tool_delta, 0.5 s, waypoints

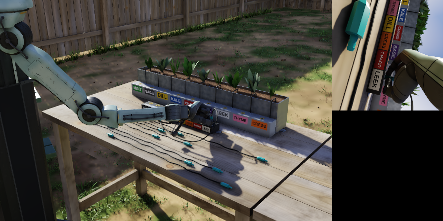R 201 714 1588, 89 44 10, -5 -11 99, 1, tips 19 41 127, 25 67 131, 8 54 75, -14 52 67. Base. Camera 760, -1 38 92, 100 3 0

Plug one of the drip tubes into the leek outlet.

R504500479500500500509t500493501i498510499m500499503r500499503 B500500500
